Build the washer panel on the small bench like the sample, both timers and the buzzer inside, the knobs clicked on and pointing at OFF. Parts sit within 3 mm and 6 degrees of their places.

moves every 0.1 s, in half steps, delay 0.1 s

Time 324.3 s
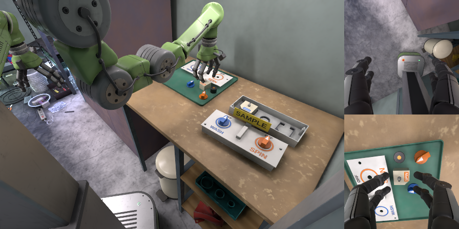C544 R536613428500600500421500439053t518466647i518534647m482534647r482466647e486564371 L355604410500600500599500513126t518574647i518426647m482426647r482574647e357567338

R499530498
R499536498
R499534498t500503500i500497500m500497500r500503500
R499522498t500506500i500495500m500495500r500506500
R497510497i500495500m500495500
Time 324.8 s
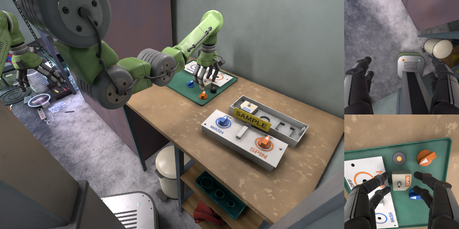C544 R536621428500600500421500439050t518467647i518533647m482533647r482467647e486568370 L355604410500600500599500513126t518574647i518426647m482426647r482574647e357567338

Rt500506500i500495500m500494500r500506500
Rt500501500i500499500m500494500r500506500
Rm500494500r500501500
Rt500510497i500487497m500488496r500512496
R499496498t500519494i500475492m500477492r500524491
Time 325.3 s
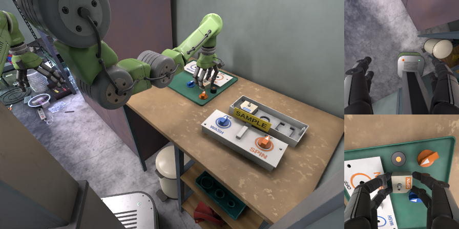C544 R536622428500600500421500439044t518471647i518530647m482528647r482471647e486569370 L355604410500600500599500513126t518574647i518426647m482426647r482574647e357567338

R499484498t500519494i500475492m500477492r500525491
R501466497r500523492
R506444489r500522493
R516428477t500519494i500474492m500476492r500524492
R541440449t500521493i500471490m500473490r500527490
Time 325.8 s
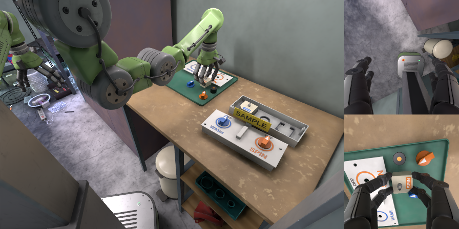C544 R537613427500600500421500439040t518473646i518529646m482526646r482474646e487564370 L355604411500600500599500513126t518574647i518426647m482426647r482574647e357567338

R563464421500498500500t500523492i500468488m500470488r500530489
R578482406500496500500t500524491i500466487m500469487r500531488
R581490402500496500500
R583492401500496500500
R581492402498496501500
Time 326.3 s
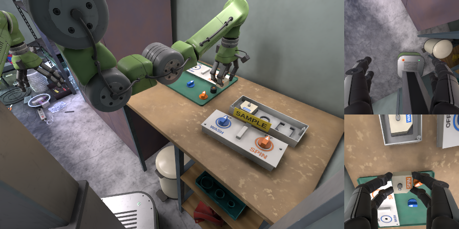C544 R556606405500600501422500437040t518473646i518529646m482526646r482475646e495560361 L355604410500600500599500513126t518574647i518426647m482426647r482574647e357567338

R579492403497496499500
R581492402499496498500
R581492402499496498500
R582492400499496498500
R580492400499496498500
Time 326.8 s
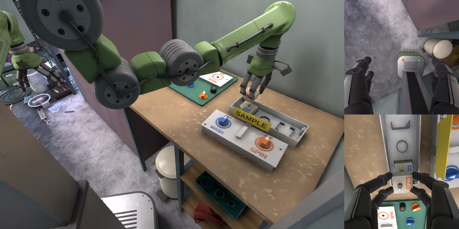C544 R578605379499600500425499434040t518474646i518529646m482526646r482475646e509554352 L355604410500600500599500513126t518574647i518426647m482426647r482574647e357567338

R579494403
R572498413499496498500
R564504423
R542510448501498497500
R521516473
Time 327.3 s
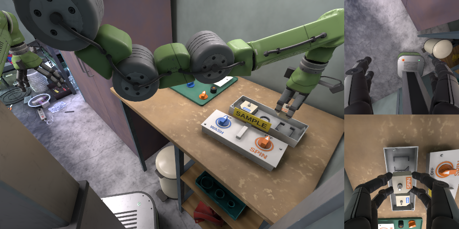C544 R598606356499600500427499432040t518474646i518529646m482526646r482475646e523547344 L355604410500600500599500513126t518574647i518426647m482426647r482574647e357567338

R505516491
R499512498
R498508501
R497504499
R497500499
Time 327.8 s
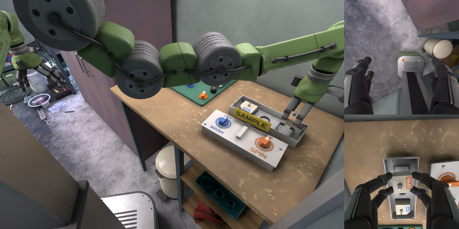C544 R600609354500600500427500432040t518474646i518529646m482526646r482475646e523549344 L355604410500600500599500513126t518574647i518426647m482426647r482574647e357567338

hold
hold
R497500499500504500500
R498504501500506500500
R500514500500504500500
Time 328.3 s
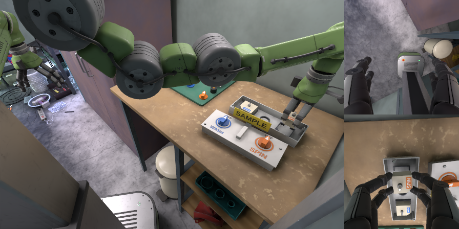C544 R600610354500600500425500434040t518474646i518529646m482526646r482475646e523549344 L355604410500600500599500513126t518574647i518426647m482426647r482574647e357567338

R500524500
R499532498
R497532499
R497524497
R497514499
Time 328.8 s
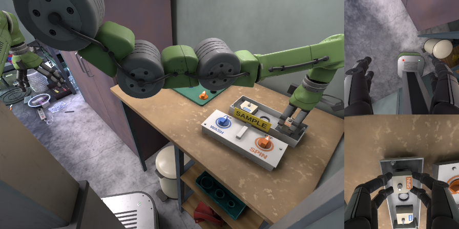C544 R600618355500600500425500434040t518474646i518529646m482526646r482475646e524553344 L355604410500600500599500513126t518574647i518426647m482426647r482574647e357567338

R498512496
R499510498
R499510498
R497510499
hold
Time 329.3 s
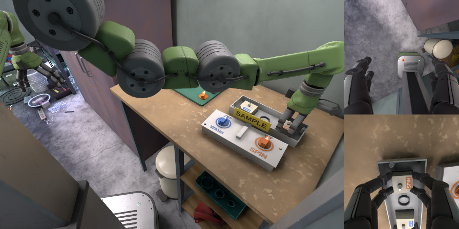C544 R600622355500600500425500434040t518474646i518529646m482526646r482475646e524554344 L355604410500600500599500513126t518574647i518426647m482426647r482574647e357567338

R497500497
hold
R497498499500502500500
hold
hold
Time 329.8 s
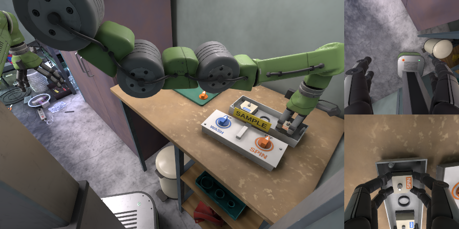C544 R600622355500600500424500435040t518474646i518529646m482526646r482475646e524554344 L355604410500600500599500513126t518574647i518426647m482426647r482574647e357567338

Rt500518494i500473491m500476491r500523492
Rt500506498i500490498m500491498r500508498
Rt500499500i500501500m500501500r500499500
Rt500499500i500501500m500501500r500499500
Rt500499500i500502500m500501500r500499500
R498500496t500498500i500502500m500502500r500499500
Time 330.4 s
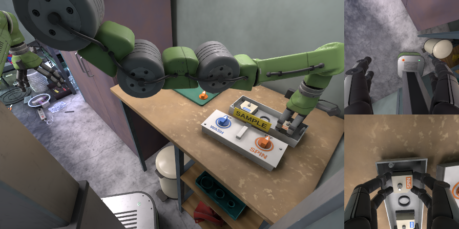C544 R600622355500600500424500435044t518471646i518531646m482528646r482473646e524554344 L355604410500600500599500513126t518574647i518426647m482426647r482574647e357567338

Ri500502500m500502500r500498500
Ri500501500
R497496499i500499500
R496484500r500498500
R494472505m500501500r500498500
R479456522500498500500t500499500r500498500
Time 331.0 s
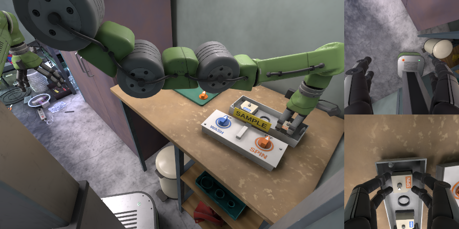C544 R600620355500600500424500435047t518469647i518532646m482530647r482471646e523554344 L355604410500600500599500513126t518574647i518426647m482426647r482574647e357567338

R460448542500496500500t500503500i500498500m500497500r500503500
R439456565500496500500t500508500i500492500m500491500r500509500
R425472582500496500500t500511500i500488500m500489500r500510500
R418484592501496502500t500503499i500495499m500495499r500504499
R417490592501494502500t500510497i500485496m500485496r500515496
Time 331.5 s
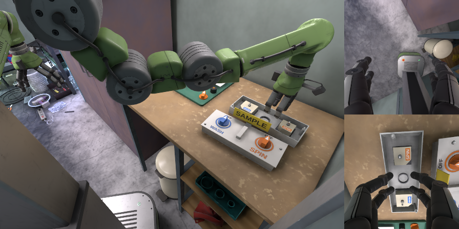C544 R586610371501600500426501432029t518478647i518523646m482522647r482478646e510557351 L355604410500600500599500513126t518574647i518426647m482426647r482574647e357567338

R418492592501494502500t500502500i500497500m500498500r500502500
R418492590499494503500t500505499i500492498m500492498r500507498
R418490590499496503500t500498502i500503502m500504502r500496502
R418490592501496502500
R418492592501494502500t500498501
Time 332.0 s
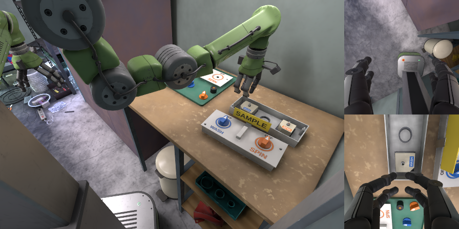C544 R565608395500600500430500429019t518482646i518517645m482516646r482483645e497561360 L355604410500600500599500513126t518574647i518426647m482426647r482574647e357567338

R419496589501494502500
R426504579501496502500
R439512565502496499500
R461520540
R481522517
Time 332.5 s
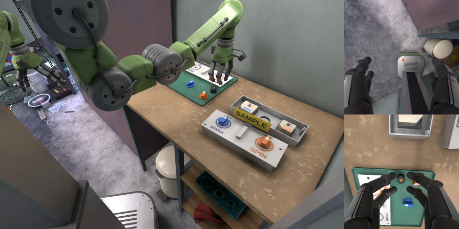C544 R546610417501600500433500426022t518481646i518519646m482519647r482481646e489564366 L355604410500600500599500513126t518574647i518426647m482426647r482574647e357567338

R495516502501500502500
R499508498
hold
hold
hold
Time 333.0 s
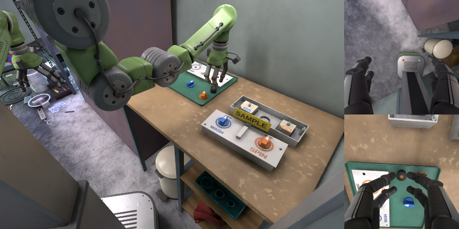C544 R545613418500600500433500426022t518481646i518519646m482519647r482481646e489565367 L355604410500600500599500513126t518574647i518426647m482426647r482574647e357567338

R497506499
R497516499
R499528498
R499534498
R499530498
R497520499t500502500i500498500m500497500r500502500
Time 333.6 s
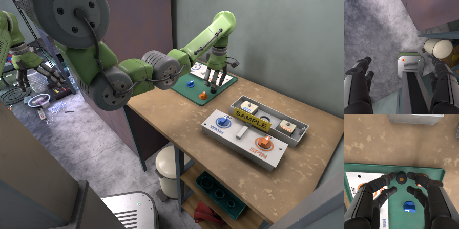C544 R545620418500600500433500426022t518481646i518519646m482519647r482481646e489569366 L355604410500600500599500513126t518574647i518426647m482426647r482574647e357567338

R497512497t500505500i500495500m500495500r500504500
R497506497m500495500r500505500
R498502496t500505500i500495500m500495500r500505500
Rt500505500i500495500m500495500r500505500
Rt500505500i500495500m500495500r500505500
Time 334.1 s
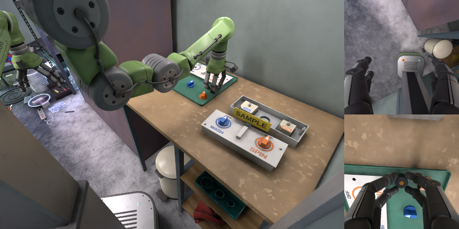C544 R545623418500600500433500426011t518487646i518514646m482513647r482486646e489570366 L355604410500600500599500513126t518574647i518426647m482426647r482574647e357567338

R499498498t500505500i500495500m500495500r500505500
R499496498t500502499i500497499m500496499r500503499
R500484496t500506496i500490495m500489494r500510495
R505470491500504500500t500511494i500483491m500482490r500517491
R523454468500514500500t500513494i500482491m500481491r500518491
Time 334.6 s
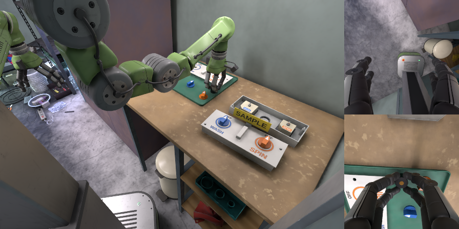C544 R545621418500600500433500426003t519490646i518510646m482509646r482490646e489568366 L355604410500600500599500513126t518574647i518426647m482426647r482574647e357567338

R544444443500528500500m500484493
R562450419500538500500m500486493
R574464405500546500500
R580472400500550500500
R582476400500550500500
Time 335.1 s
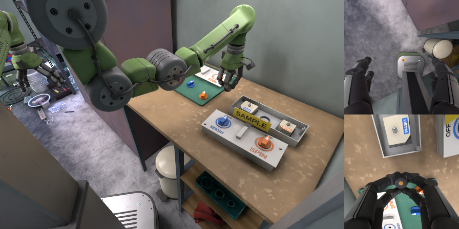C544 R560609399500600500413500451001t520492645i518509645m482505644r482493644e498563359 L355604410500600500599500513126t518574647i518426647m482426647r482574647e357567338

R582476400500550500500
R579478399497550499500
R572488406497546499500
R562498419499540498500
R542510446499526498500
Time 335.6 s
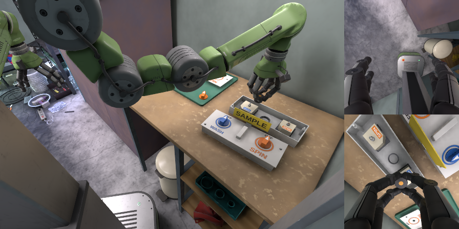C544 R582605374499600500400499494001t520492645i518509645m482505644r482493644e511559351 L355604410500600500599500513126t518574647i518426647m482426647r482574647e357567338

R521518473499514498500
R505520491
R498514496
R496508500
R497504499
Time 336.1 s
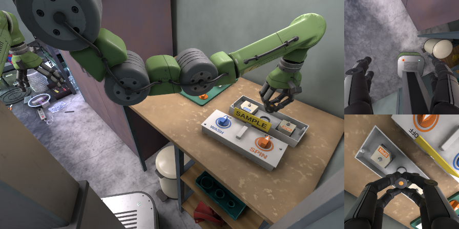C544 R586610368500600500400500504001t520492645i518509645m482505644r482493644e513561350 L355604410500600500599500513126t518574647i518426647m482426647r482574647e357567338

hold
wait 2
R497498499
hold
hold
R497514497
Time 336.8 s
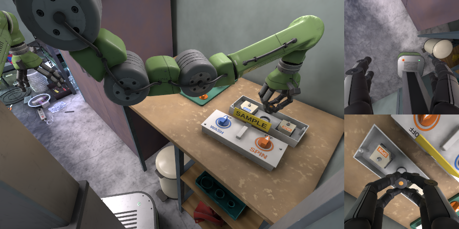C544 R586610369500600500400500503001t520492645i518509645m482505644r482493644e513561350 L355604410500600500599500513126t518574647i518426647m482426647r482574647e357567338

R497530497
R497538497
R497534499
R497526497
R497516497
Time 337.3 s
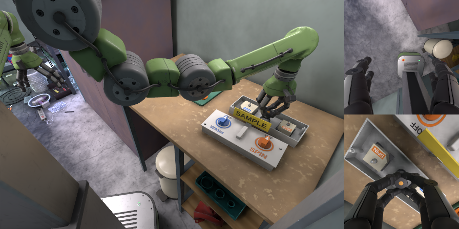C544 R586618369500600500400500503001t520492645i518509645m482505644r482493644e512565350 L355604410500600500599500513126t518574647i518426647m482426647r482574647e357567338

R498510496
R499510498
R499510498
R497510499
R497506497
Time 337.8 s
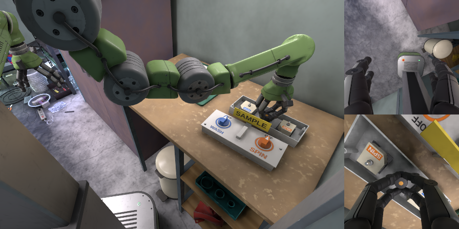C544 R586622369500600500400500503001t520492645i518509645m482505644r482493644e511567349 L355604410500600500599500513126t518574647i518426647m482426647r482574647e357567338

hold
hold
R499498498t499511495
Rt499506497i500489495m500492496r500509496
Rt499498500i500500499m500503500r500498500
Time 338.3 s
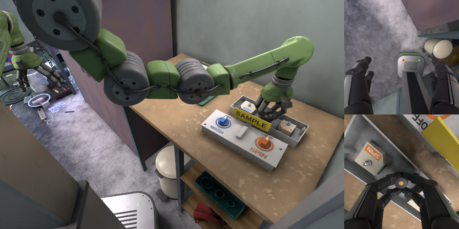C544 R586623369500600500400500503001t520492645i518509645m482505644r482493644e511567349 L355604410500600500599500513126t518574647i518426647m482426647r482574647e357567338

Rt499492501i500508501m500511502r500491502
Rt499492501i500509501m500512502r500489502
Rt499492501i500508501m500511502r500490502
Ri500503501m500504501
Rt499500500r500499500
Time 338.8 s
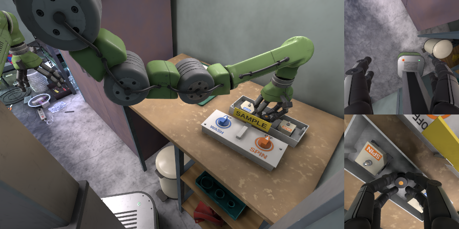C544 R586623369500600500400500503021t519481647i518518646m482518647r482482647e511567349 L355604410500600500599500513126t518574647i518426647m482426647r482574647e357567338

R497496497t500502500
R497484499
R495470504r500501500
R486450522500506500500
R472440545500512500500t500498500i500502500m500502500r500499500
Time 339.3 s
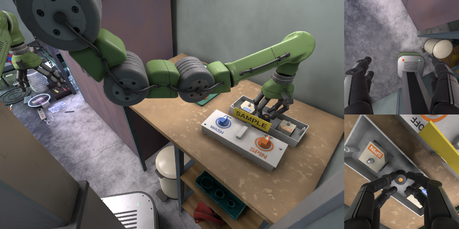C544 R585617371500600500400500505019t519483647i518518647m482518647r482482647e511565350 L355604410500600500599500513126t518574647i518426647m482426647r482574647e357567338

R459450575500520500500
R449468597500526500500
R444482609501528502500
R442490610501528502500
R442494610501528502500
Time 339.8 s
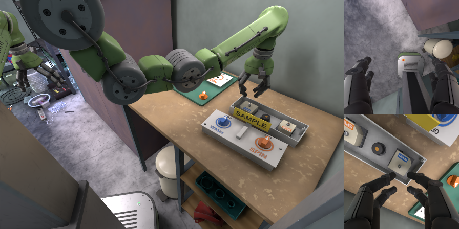C544 R572609396500600499404500527023t519481647i518520647m482520647r482481647e505564361 L355604411500600500599500513126t518574647i518426647m482426647r482574647e357567338

R442494610502528499500
R441492608502528499500
R441494608501530502500
R442492610503530501500
R444494609502528499500
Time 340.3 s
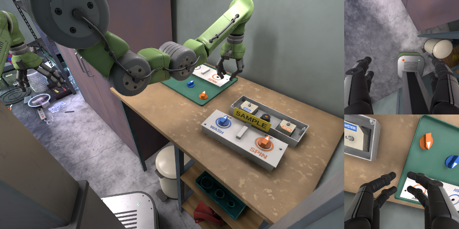C544 R556608427500600499415500552023t519481647i518520647m482520647r482481647e501564376 L355604410500600500599500513126t518574647i518426647m482426647r482574647e357567338

R444494609502528499500
R443496607502528499500
R447506596503526501500
R457516579503522501500
R473522547502514499500
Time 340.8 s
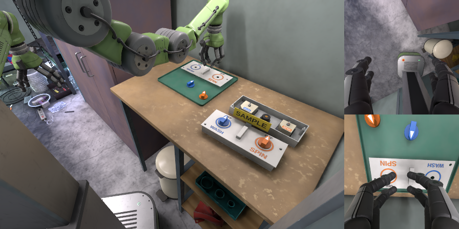C544 R542610454500600499430500571023t519481647i518520647m482520647r482481647e497558392 L355604411500600500599500513126t518574647i518426647m482426647r482574647e357567338

R487524519502506499500
R496518502
R501508497
hold
hold
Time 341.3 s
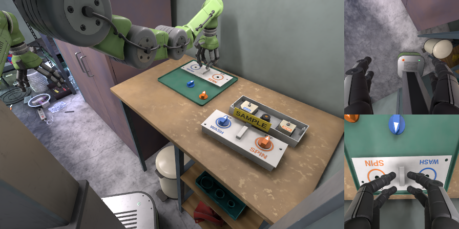C544 R541614457500600500432500573023t519481647i518520647m482520647r482481647e497558394 L355604410500600500599500513126t518574647i518426647m482426647r482574647e357567337

hold
R497512499
R497524499500502500500
R497528497
R498526496t500503500i500496500m500497500r500503500
R498520496t500505500i500494500m500494500r500505500
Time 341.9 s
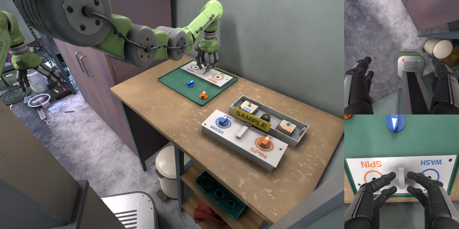C544 R541619457500600500432500574023t519481647i518520647m482520647r482481647e497560394 L355604410500600500599500513126t518574647i518426647m482426647r482574647e357567338

R498508496t500505500i500494500r500505500
R497502497t500505500i500494500m500494500r500505500
Rt500501500i500498500m500499500r500505500
Rt500507497i500489495m500490496r500510496
Rt500520490i500471484m500472485r500527485
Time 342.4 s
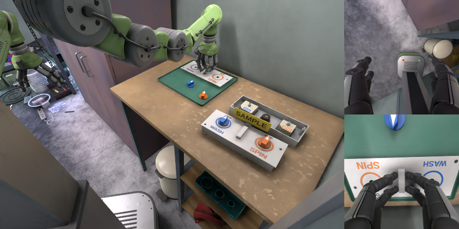C544 R541621457500600500432500574013t519486647i518515648m482515647r482486647e496560394 L355604410500600500599500513126t518574647i518426647m482426647r482574647e357567338

Rt500530482i500458472m500459472r500540473
Rt500531480i500456469m500457469r500542470
R498490496i500457469m500457470
R499476494t500530481r500541471
R508462479t500530482
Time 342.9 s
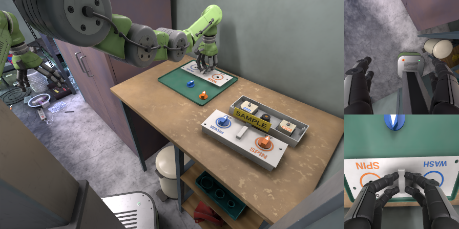C544 R541621457500600500432500574009t519488645i518513646m482513646r482488646e496560393 L355604410500600500599500513126t518574647i518426647m482426647r482574647e357567338

R522450455
R533450428
R545462405
R552476391
R555484388
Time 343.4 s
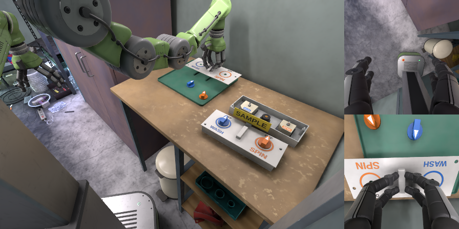C544 R550610440500600501432500574009t519488646i518513646m482513646r482488646e499565382 L355604410500600500599500513126t518574647i518426647m482426647r482574647e357567338

R556486389498498501500
R556488389
R555488388
R555488388
R557486387
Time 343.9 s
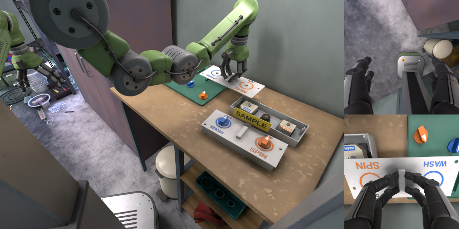C544 R565607411500600500432499573009t519488646i518513646m482513646r482488646e504566367 L355604410500600500599500513126t518574647i518426647m482426647r482574647e357567338

R555486388
R555488388
R553490388
R552494396
R546502407499500498500
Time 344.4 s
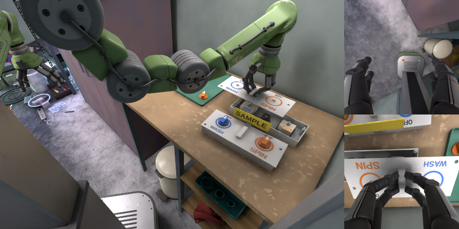C544 R580605381499600500432499573009t519488645i518513646m482513646r482488646e512564354 L355604410500600500599500513126t518574647i518426647m482426647r482574647e357567338

R534510430
R517518460
R506518484
R499516494
R497510499
